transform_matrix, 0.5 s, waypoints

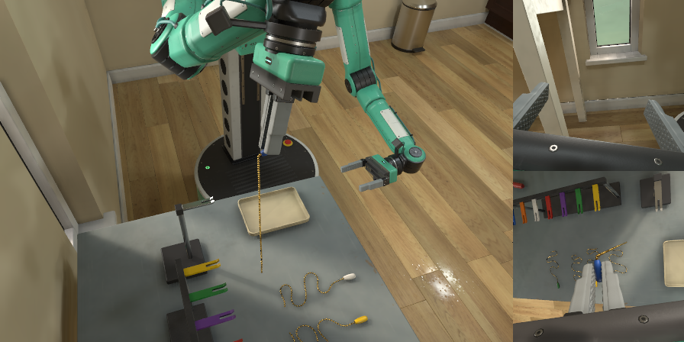R 799 -348 1192, 27 -30 -91, -96 4 -29, 9. L 515 100 651, -11 -99 -9, -96 13 -27, 110. Camera 1147 -529 1539, -63 29 -72, 41 91 0
right matrix: -0.127 -0.956 0.266 0.799 -0.952 0.042 -0.304 -0.348 0.280 -0.292 -0.915 1.192; gripper: 0.009
left matrix: -0.274 -0.955 -0.110 0.515 -0.055 0.130 -0.990 0.100 0.960 -0.266 -0.088 0.651; gripper: 0.110

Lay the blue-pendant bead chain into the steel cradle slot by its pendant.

right matrix: -0.145 -0.972 0.183 0.747 -0.940 0.078 -0.331 -0.371 0.308 -0.220 -0.926 1.187; gripper: 0.000
left matrix: -0.275 -0.955 -0.110 0.514 -0.055 0.130 -0.990 0.100 0.960 -0.267 -0.088 0.651
